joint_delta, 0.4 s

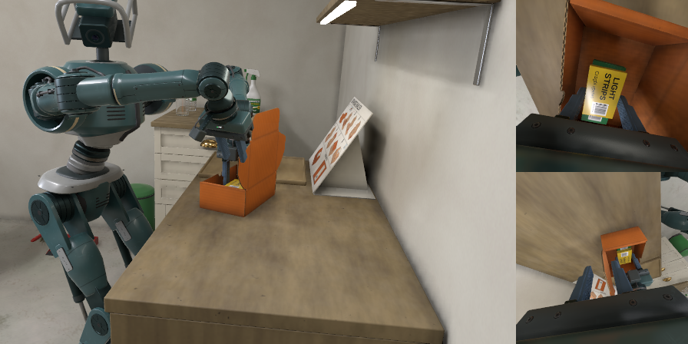R joints 102 34 -94 54 -54 87 -69, 597 -191 187, -1 52 -85, -100 -1 0, 34. L joints 101 5 -108 70 -74 78 -28, 516 -9 52, 1 0 -100, 100 2 1, 57. Torso joints 367. Base. Camera 1063 -1116 449, -38 88 -28, 91 41 5

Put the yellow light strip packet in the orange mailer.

L500500500499501501500517 B500500500
